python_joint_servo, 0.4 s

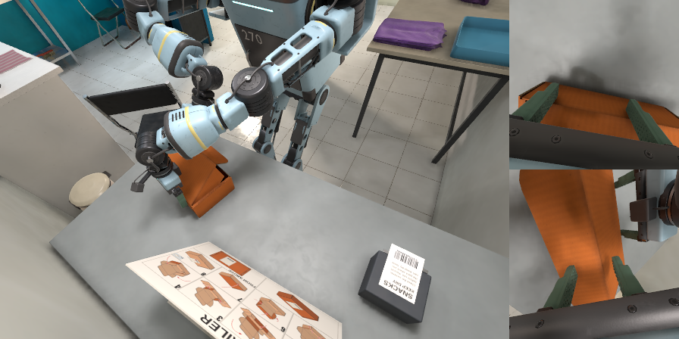R joints 116 4 -114 101 60 -74 20, 494 27 163, 55 -4 -84, 84 -4 55, 52. L joints 93 -4 -85 27 74 -74 29, 653 76 70, 10 1 -99, -5 -100 -1, 100. Torso joints 469. Base. Camera 699 587 700, -37 -47 -80, -69 72 -11
right.servo_j([2.029, 0.065, -1.994, 1.759, 1.041, -1.293, 0.341])
right.gripper.move(0.052)
left.servo_j([1.616, -0.062, -1.478, 0.464, 1.289, -1.292, 0.502])
left.gripper.move(0.100)
torso.move(0.469)
base.move(0.000, 0.000, 0.000)

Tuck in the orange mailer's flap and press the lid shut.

right.servo_j([1.972, 0.054, -2.025, 1.686, 0.993, -1.250, 0.322])
left.servo_j([1.617, -0.066, -1.477, 0.455, 1.291, -1.292, 0.497])
